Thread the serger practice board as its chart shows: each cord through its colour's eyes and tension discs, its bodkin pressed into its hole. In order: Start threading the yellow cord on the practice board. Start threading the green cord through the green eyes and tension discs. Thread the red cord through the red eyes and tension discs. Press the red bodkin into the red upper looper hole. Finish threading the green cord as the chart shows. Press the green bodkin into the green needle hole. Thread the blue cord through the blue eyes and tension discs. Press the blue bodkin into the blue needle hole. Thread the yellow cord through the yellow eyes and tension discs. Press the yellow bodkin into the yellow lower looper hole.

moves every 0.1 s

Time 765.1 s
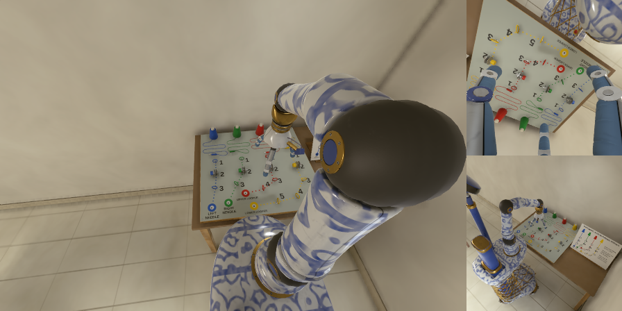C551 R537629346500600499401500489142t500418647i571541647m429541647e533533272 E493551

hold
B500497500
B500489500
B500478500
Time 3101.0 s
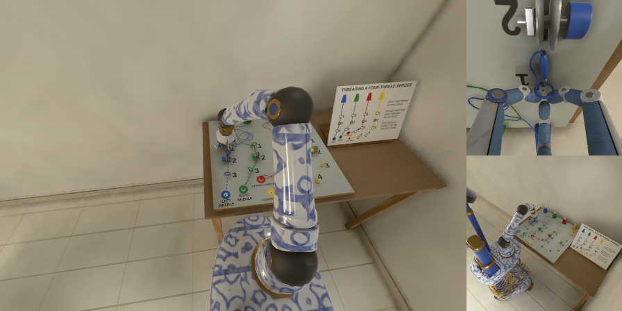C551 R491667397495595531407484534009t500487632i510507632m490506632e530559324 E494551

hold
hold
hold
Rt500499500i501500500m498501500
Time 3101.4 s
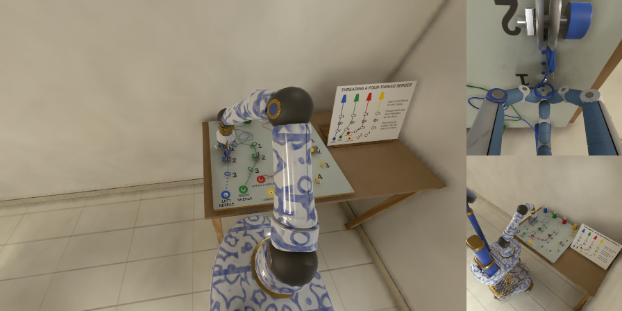C551 R491667397495595531407484534008t500487632i510507632m491505632e530559324 E494551

hold
hold
hold
hold
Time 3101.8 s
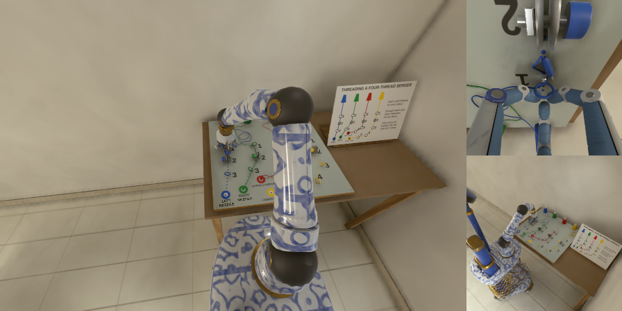C551 R491667397495595531407484534010t500486632i510507632m489506632e530559324 E494551

Rm499500500
hold
hold
hold
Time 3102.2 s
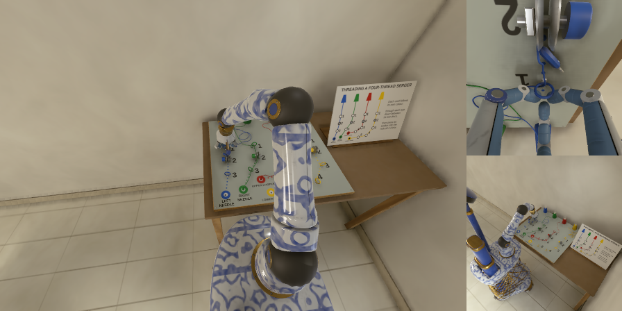C551 R491667397495595531407484534011t500486632i510507632m488506632e530559324 E494551

hold
hold
hold
hold
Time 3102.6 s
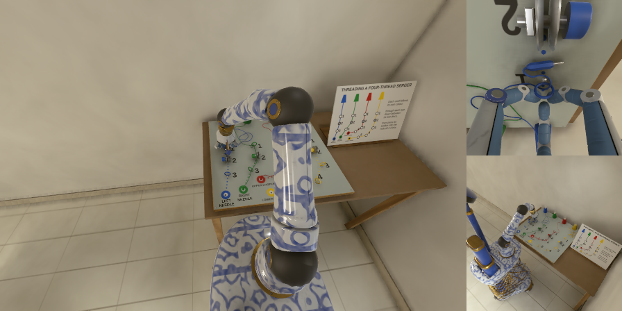C551 R491667397495595531407484534011t500486632i510507632m488506632e530559324 E494551

hold
hold
hold
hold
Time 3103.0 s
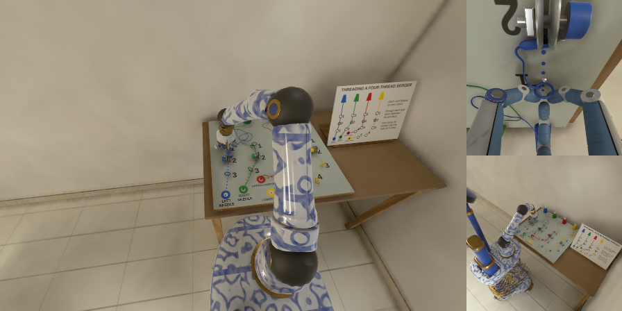C551 R491667397495595531407484534011t500486632i510507632m488506632e530559324 E494551

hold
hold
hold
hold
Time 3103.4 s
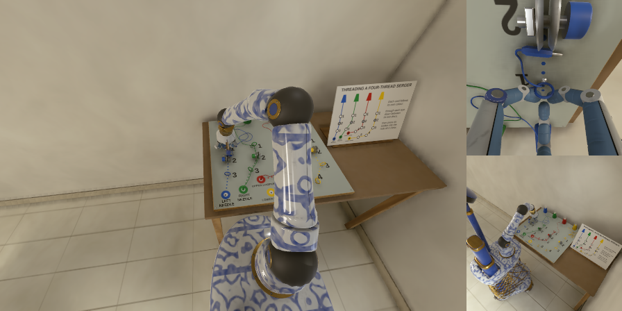C551 R491667397495595531407484534011t500486632i510507632m488506632e530559324 E494551

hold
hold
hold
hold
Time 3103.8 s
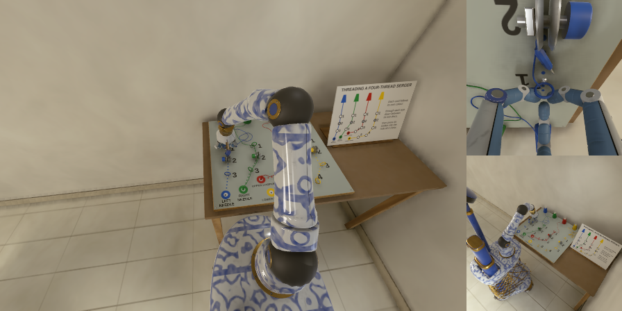C551 R491667397495595531407484534011t500486632i510507632m488506632e530559324 E494551

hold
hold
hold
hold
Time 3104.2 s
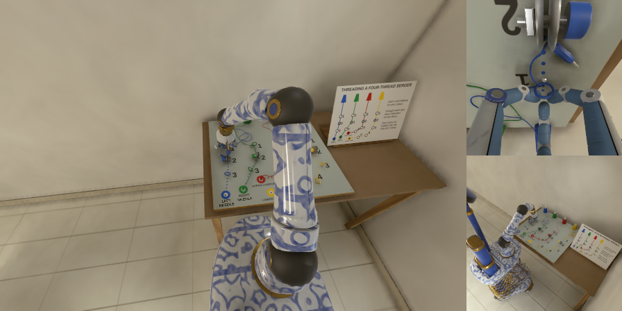C551 R491667397495595531407484534011t500486632i510507632m488506632e530559324 E494551

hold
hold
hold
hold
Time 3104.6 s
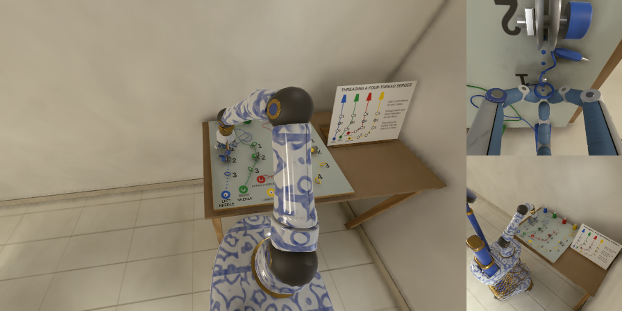C551 R491667397495595531407484534011t500486632i510507632m488506632e530559324 E494551

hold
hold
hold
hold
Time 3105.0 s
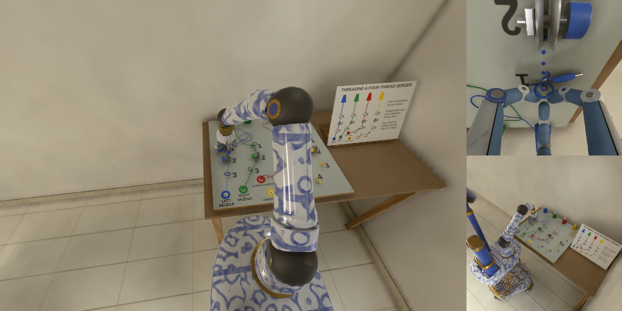C551 R491667397495595531407484534011t500486632i510507632m488506632e530559324 E494551

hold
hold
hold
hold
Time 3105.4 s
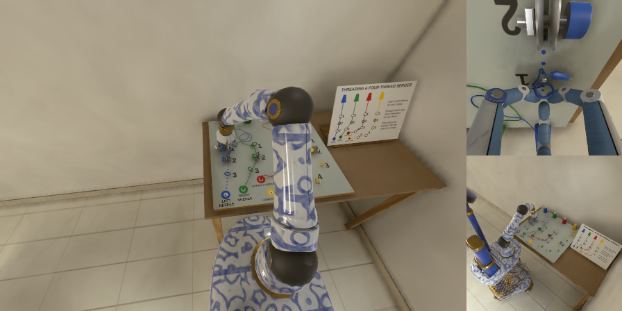C551 R491667397495595531407484534011t500486632i510507632m488506632e530559324 E494551

R500495503
R499490506i502500500
R497484503497501499500t500499500i502501501m499501500
R494481498494501499500t500498501i503501501m498502501
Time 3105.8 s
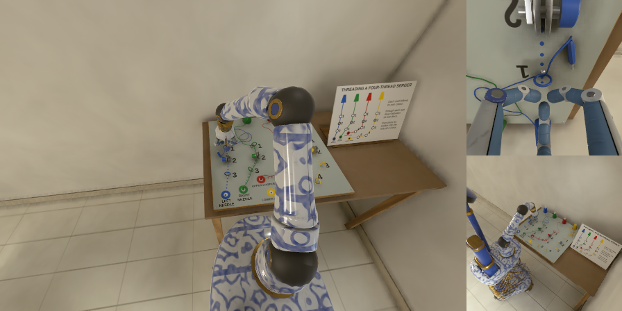C551 R489662398496596528408486535012t500485632i512507632m488507632e531559324 E494551

R488484492490500499500
R483490487488500499500t500499500m498501500
R482496484488500498500m499500500
R485499481488499498500
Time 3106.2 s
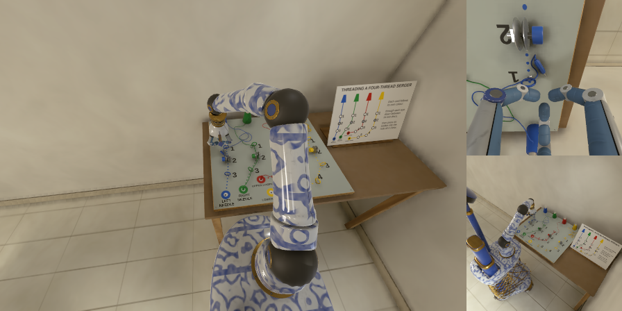C551 R483658392498599512407494537016t500484632i514508633m486508633e529561326 E494551

R489500480488499498500
R492501482490500499500
R496501489494500499500
R499501496
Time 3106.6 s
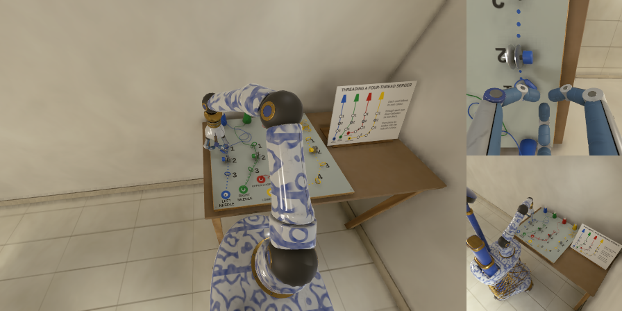C551 R480659385500600500407500537016t500484632i514508633m486508633e527563328 E494551

hold
R500500500
hold
hold
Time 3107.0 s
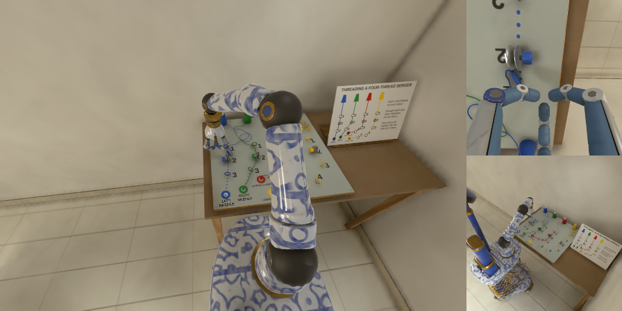C551 R480659385500600500407500537016t500484632i514508633m486508633e527563328 E494551

hold
hold
hold
R508501500500508500500t500499500i501501500m499501500
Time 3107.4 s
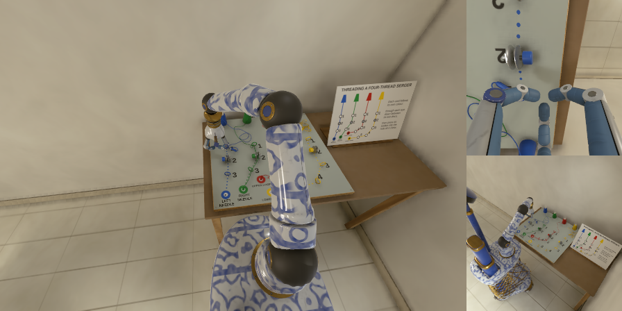C551 R480659385500600500408500538016t500484632i514508633m486508633e527563328 E494551

R516502499500516500500
R519503499500518501500
R519504499500518501500
R519506499500518500500
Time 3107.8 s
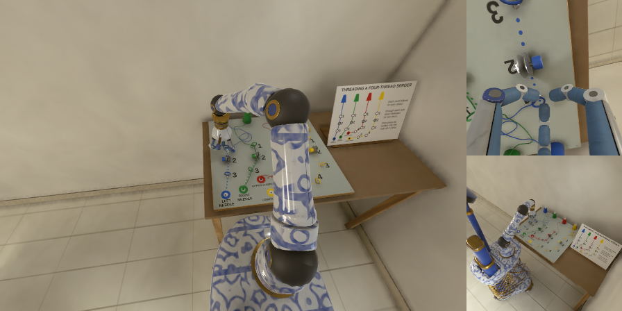C551 R489661385499600500422499562018t500483632i515509633m485509633e530560326 E494551

R518508498499518500500
R517514499499516500500
R515518500500514500500
R508513499500508500500
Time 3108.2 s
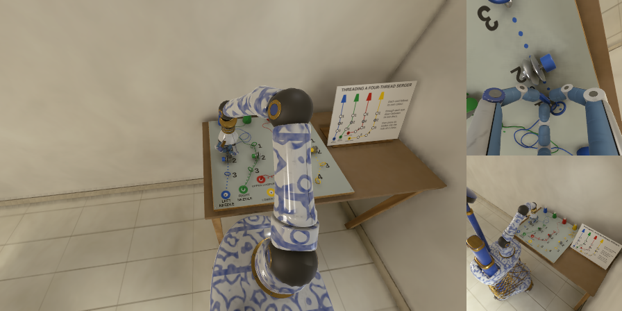C551 R495667384499600500438500578018t500483632i515509633m485509633e531560326 E494551

hold
R500500500
hold
hold
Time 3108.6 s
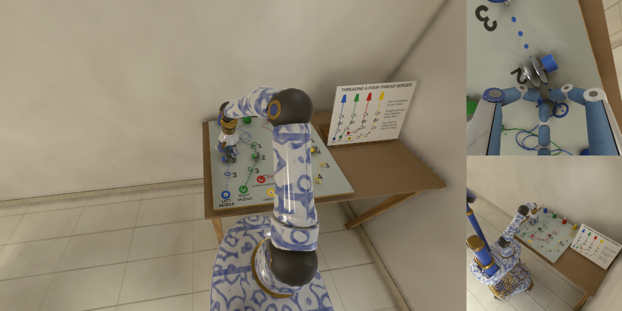C551 R495667384499600500438500578018t500483632i515509633m485509633e531561326 E494551

hold
hold
R499500501
R498501501e501503502
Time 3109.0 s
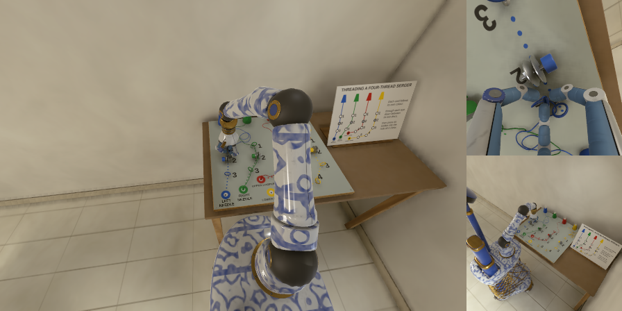C551 R495667385499600500438500578018t500483632i515509633m485509633e531561326 E494551

R498505500e501504504
R499509500e500505504
R500508500
hold
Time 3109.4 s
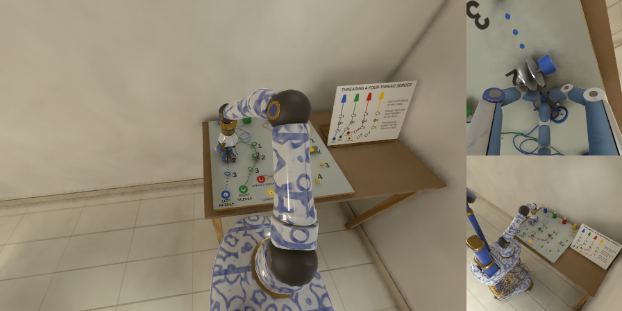C551 R495669385499600500438499578017t500483632i515509633m487508630e531562327 E494551

hold
Rm498501503
Rm497501504
hold
Rm496501505
Rm496502505
hold
Rm495502505
hold
R500502499
Rm494503506
R501502500
R501502500
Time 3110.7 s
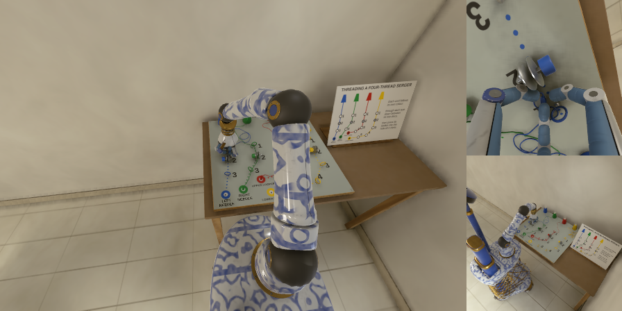C551 R494669385499600501438499578017t500483632i515509633m486508632e531562327 E494551

Rm494503505
R501502500
R501501500m493504505
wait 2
R500501500
hold
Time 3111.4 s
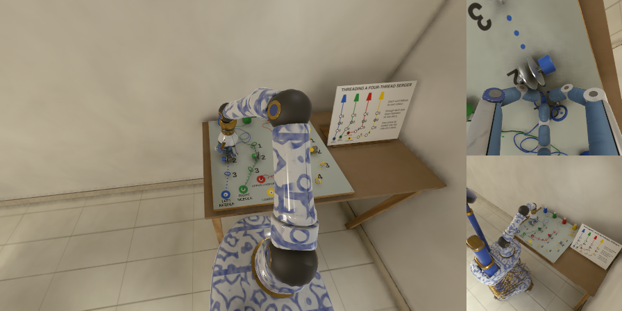C551 R494668385499600500438499578019t500483632i515509633m484509634e531562327 E494551

hold
R501501500
Rm496502503
R500501500
R500501500m497502502
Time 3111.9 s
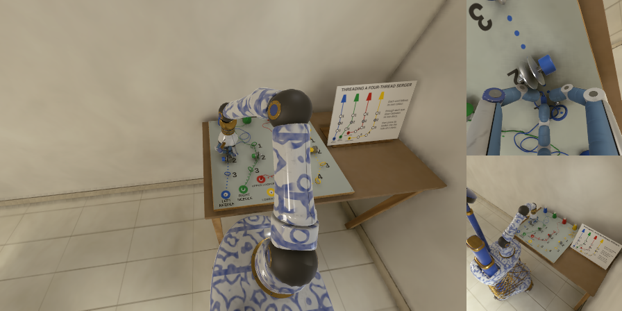C551 R494668385499600500438499578020t500483632i515509633m483509634e531562327 E494551

Rm498501502
R501500500m498501501
Rm499501501
R500500500
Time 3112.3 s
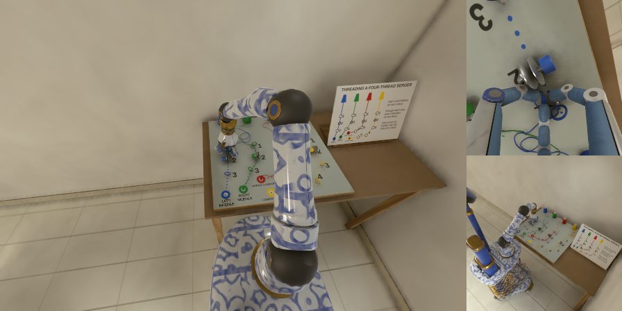C551 R495668384499600500438500578020t500483632i515509633m483510635e531561327 E494551

R500499500m500501500
Rm501500500
Rm501499499
R500499500m502498498
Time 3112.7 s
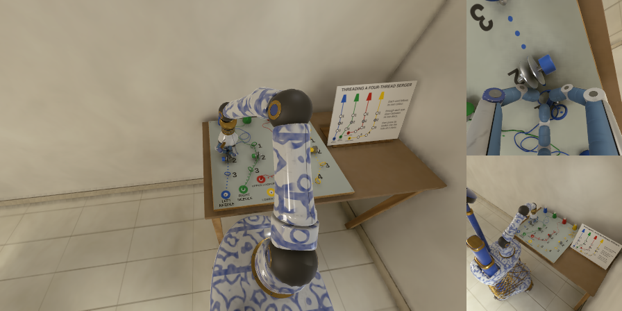C551 R495668384499600500438500578020t500483632i515509633m483510634e531561327 E494551

hold
R500499500
R500499500
hold
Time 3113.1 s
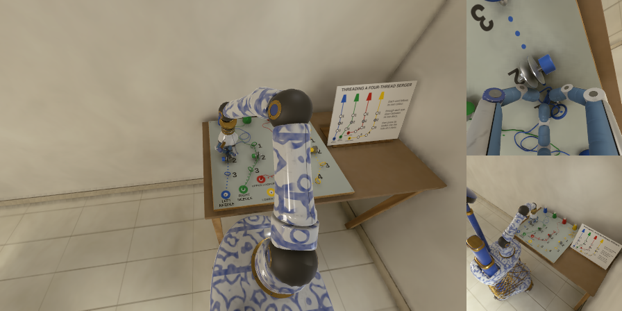C551 R495668384499600500438500578018t500483632i515509633m485509633e531561327 E494551

R500499500
Rt500499500i501500500
R500497500t500498500i502501500m499501500
R500494500
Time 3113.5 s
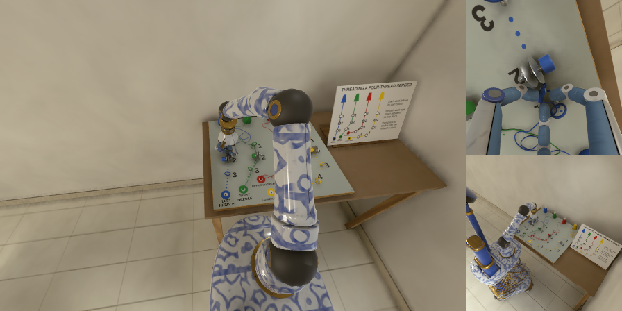C551 R495667384499600500438500578019t500482632i515509633m485509633e531561326 E494551

R500493500
R500493500
R500492500
R500492500
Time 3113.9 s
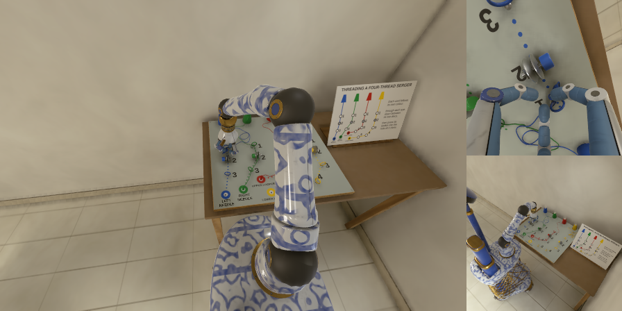C551 R495664385499600500438500578022t500481632i517510633m484509633e532560325 E494551

R500494499
hold
hold
hold
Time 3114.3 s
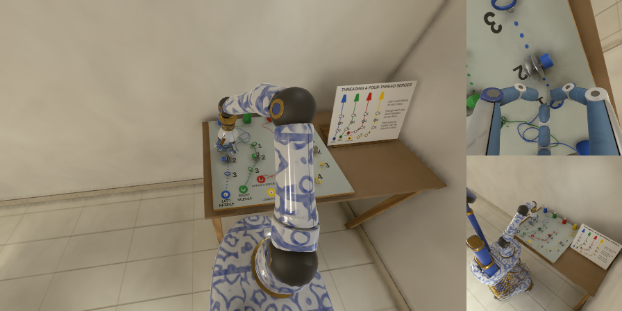C551 R495662384499600500438500578022t500481632i517510633m484509633e532559325 E494551

hold
hold
hold
hold
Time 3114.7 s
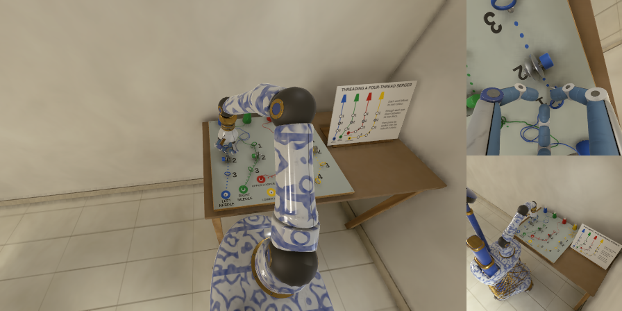C551 R495662384499600500438500578022t500481632i517510633m484509633e532559325 E494551

hold
hold
hold
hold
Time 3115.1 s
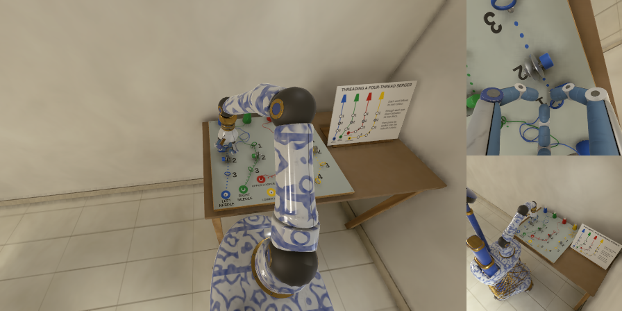C551 R495662384499600500438500578022t500481632i517510633m484509633e532559325 E494551

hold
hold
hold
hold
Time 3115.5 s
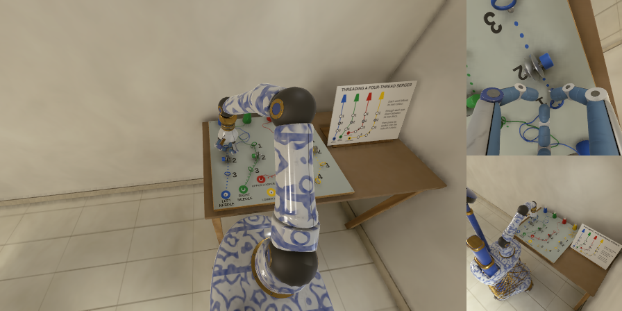C551 R495662384499600500438500578022t500481632i517510633m484509633e532559325 E494551

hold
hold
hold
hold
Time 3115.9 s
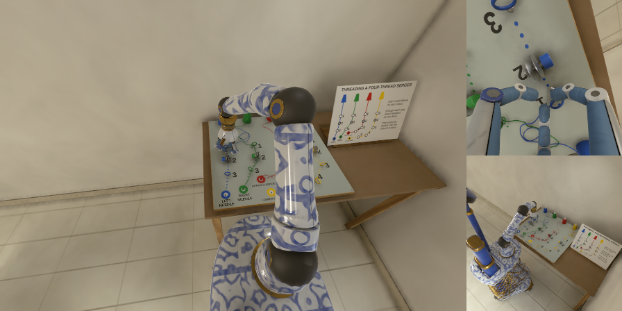C551 R495662384499600500438500578022t500481632i517510633m484509633e532559325 E494551

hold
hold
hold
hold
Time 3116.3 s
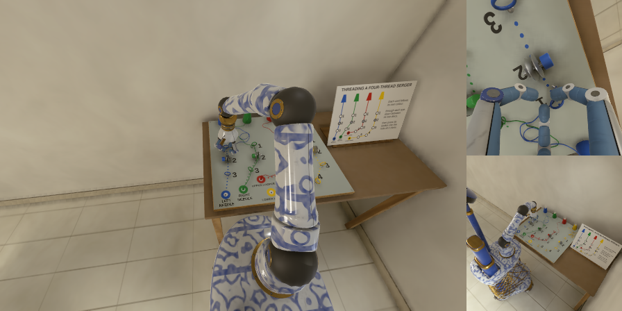C551 R495662384499600500438500578022t500481632i517510633m484509633e532559325 E494551

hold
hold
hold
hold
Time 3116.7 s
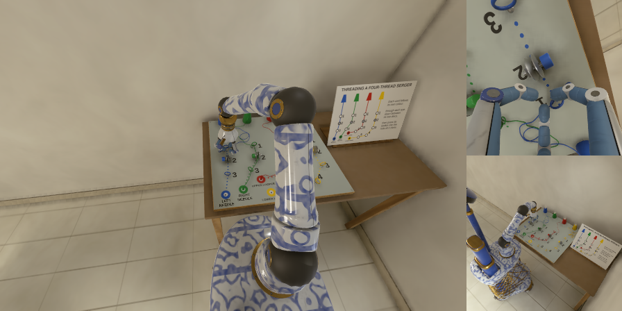C551 R495662384499600500438500578022t500481632i517510633m484509633e532559325 E494551

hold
R498497501501495496500
R495495501502489493500
R493496501503486492500
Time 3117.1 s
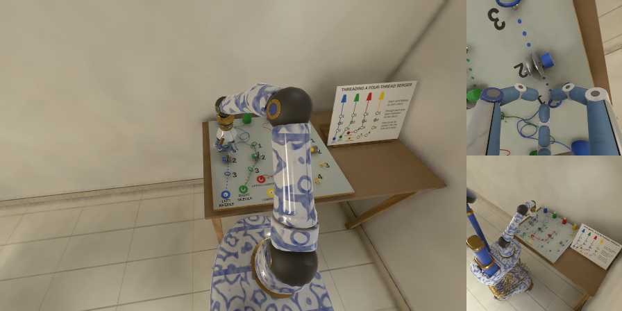C551 R494661385505600501432502573022t500481632i517510633m484509633e529559324 E494551

R494497501502485491500
R494498502502485491500
R494499502501485491500
R494499501501485490500
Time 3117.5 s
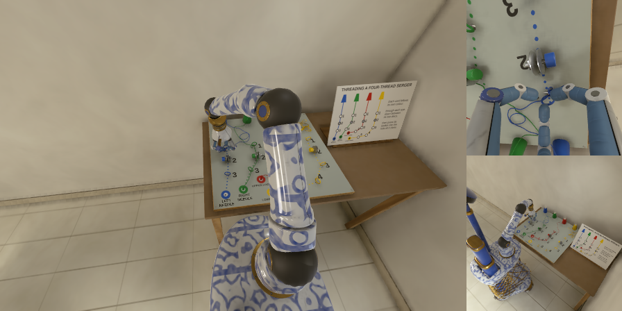C551 R491660386517598506418510556022t500481632i517510633m484509633e524560325 E494551

R494500501500485490500
R493500501500485490500
R494499501500485490500
R494499501499486490500
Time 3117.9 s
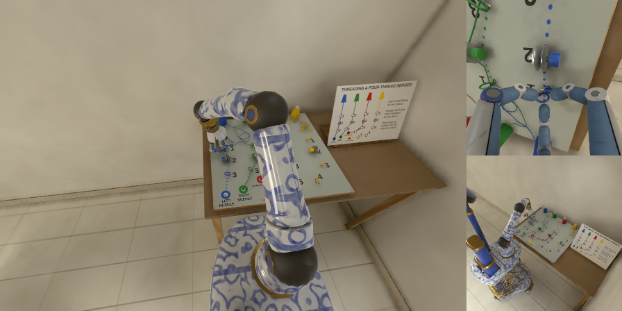C551 R489660386529595511410523536022t500481632i517510633m484509633e517562325 E494551

R494500501498486490500
R494501501498486490500
R494500501498486489500
R494500501497487489500
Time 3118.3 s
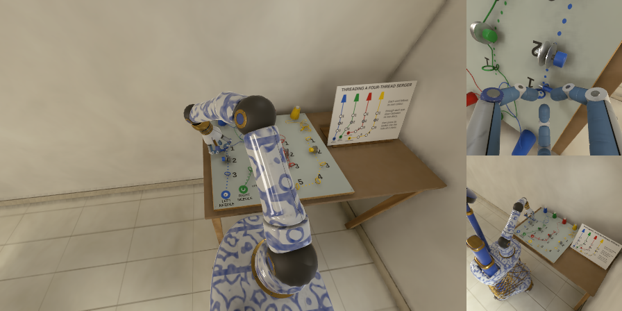C551 R487660387541590515409539515022t500481632i517510633m484509633e511565326 E494551

R494500501497487489500
R494501501497487489500
R494500501496487489500
R494501501495487489500
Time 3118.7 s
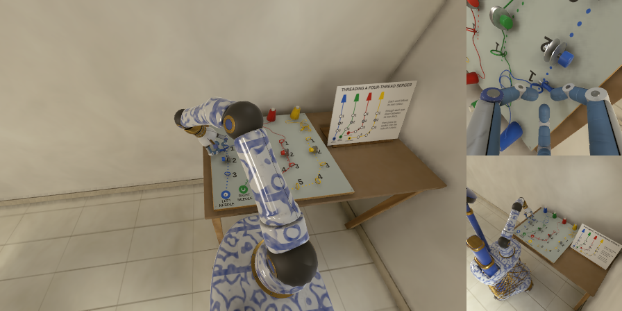C551 R484660388551584519416553494022t500481632i517510633m484509633e505569327 E494551

R494501501495488488500
R494501501495488488500
R495500501495489489500
R497500501497493493500
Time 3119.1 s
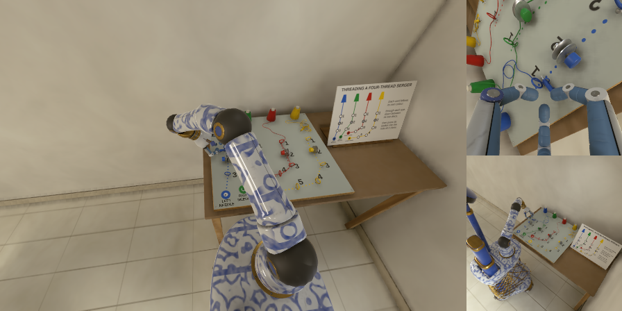C551 R482660389561576523428565475022t500481632i517510633m484509633e498575327 E494551

hold
hold
hold
hold
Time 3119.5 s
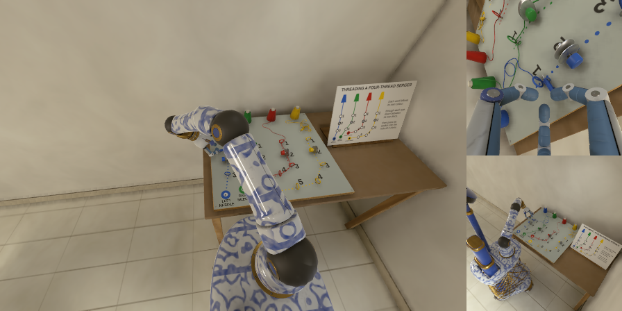C551 R482660389562574524431567473022t500481632i517510633m484509633e498576327 E494551

hold
R500498500504506504500t500501500i499499500m501500500e506497502
R500497500507511508500
R500497500507513510500
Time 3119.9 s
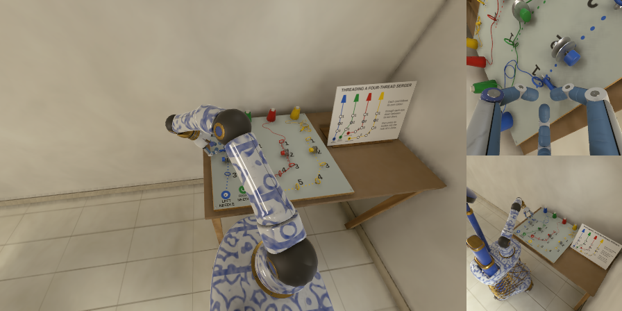C551 R482660389560577523425564483021t500482632i516509633m484509633e499575328 E494551

R500498501507514510500
R500498501507514510500
R500498501507514510500
R500499501507514510500
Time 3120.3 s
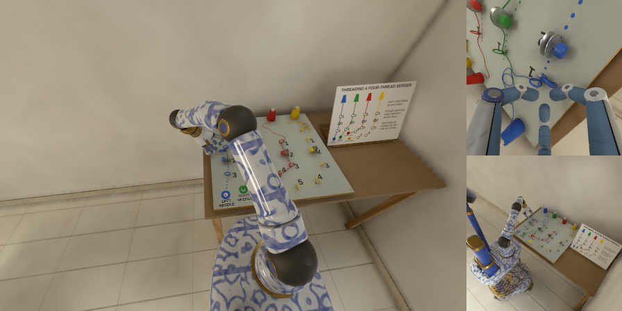C551 R481659389552583520415552506020t500482632i516509633m485509633e503572327 E494551

R500499501506514510500
R500499500505515509500
R500499500505515509500
R500499501505515509500
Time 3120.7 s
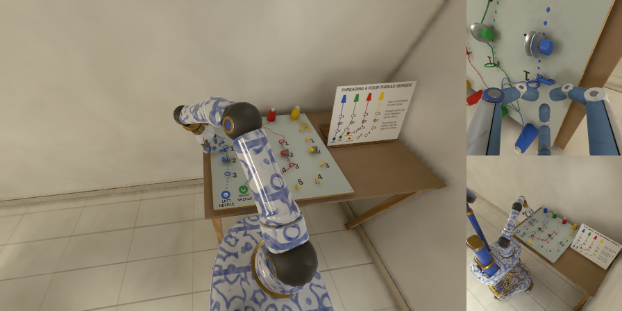C551 R481659389545588517413539530020t500482632i516509633m485509633e505569327 E494551

R500499501505515509500
R500500501504515509500
R500500501504516509500
R500499500504516509500
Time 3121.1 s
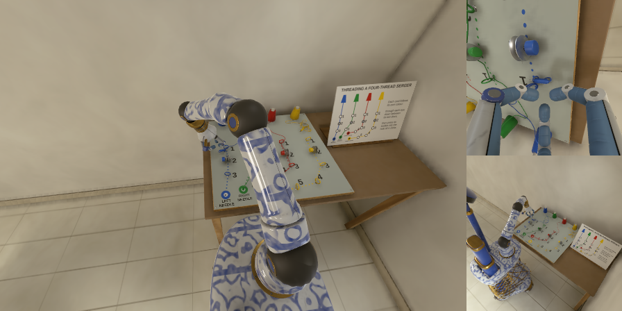C551 R481659389536592514419524553020t500482632i516509633m485509633e508568327 E494551

R499499500503515509500
R500500501502516508500
R500500501502516508500
R500500501502516508500
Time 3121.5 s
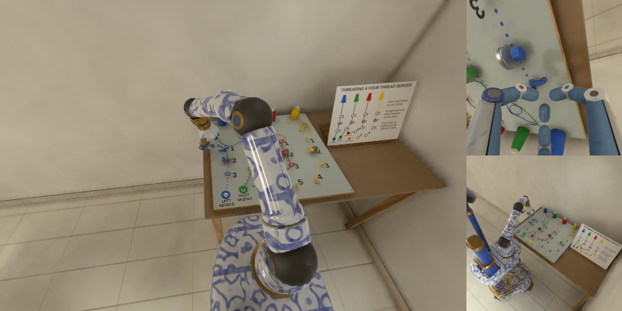C551 R480659389527596510431512572020t500482632i516509633m485509633e511566327 E494551

R500499501502516508500
R500500501502517508500
R500500501501517508500
R500500500500517507500
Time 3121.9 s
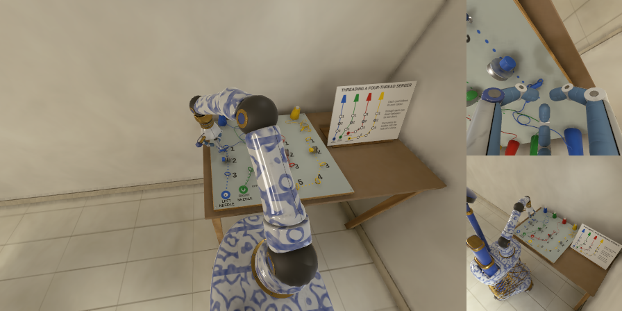C551 R480660390518598507451503587020t500482632i516509633m485509633e514565327 E494551

R500500501500517507500
R500500501500516507500
R500500501500516507500e510500502
R500500500499517507500
